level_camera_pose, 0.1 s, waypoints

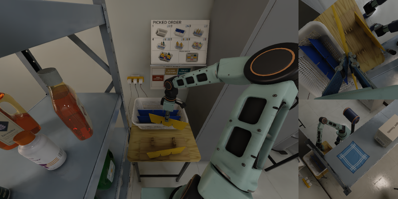R 122 572 472, 0 100 0, -31 0 -95, 4. Base. Head 0 40. Camera 1536, 0 65 76, 100 0 0
R530643368500600500469500405004 B500500500 E500500

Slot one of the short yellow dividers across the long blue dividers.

R525642380500600501441501419000 E502499
